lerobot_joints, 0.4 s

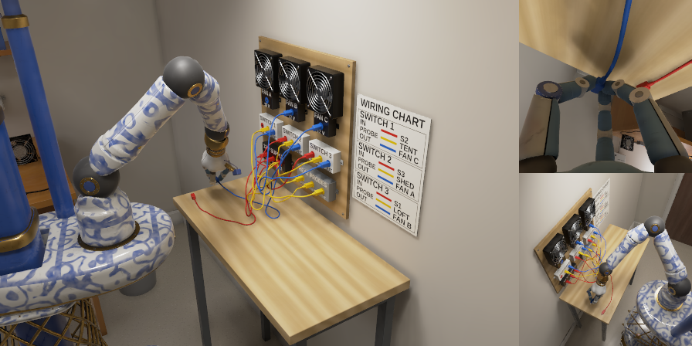R joints 17 42 54 121 -24 21 -141, 399 289 61, -2 45 -89, -99 -13 -4, 5, tips 0 -22 145, 3 1 145, -6 2 147. Torso joints 507. Base. Camera 179 -1123 771, 23 87 -44, 96 -28 -4
{"j1.pos": 17.3, "j2.pos": 42.4, "j3.pos": 54.3, "j4.pos": 121.3, "j5.pos": -23.6, "j6.pos": 20.9, "j7.pos": -141.2, "grip.pos": 4, "thumb_x.pos": 0.0, "thumb_y.pos": -21.5, "thumb_z.pos": 145.3, "index_x.pos": 3.2, "index_y.pos": 1.2, "index_z.pos": 145.0, "middle_x.pos": -6.3, "middle_y.pos": 2.0, "middle_z.pos": 147.3, "t1.pos": 507.5, "forward.pos": 0.0, "left.pos": 0.0, "turn_left.pos": 0.0}

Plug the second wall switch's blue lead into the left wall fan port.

{"j1.pos": 13.2, "j2.pos": 30.2, "j3.pos": 50.8, "j4.pos": 128.6, "j5.pos": -16.2, "j6.pos": 12.0, "j7.pos": -125.3, "grip.pos": 21, "thumb_x.pos": 0.0, "thumb_y.pos": 5.0, "thumb_z.pos": 130.8, "index_x.pos": -28.4, "index_y.pos": -16.3, "index_z.pos": 114.5, "middle_x.pos": 30.2, "middle_y.pos": -17.5, "middle_z.pos": 112.3, "t1.pos": 507.5, "forward.pos": 0.0, "left.pos": 0.0, "turn_left.pos": 0.0}
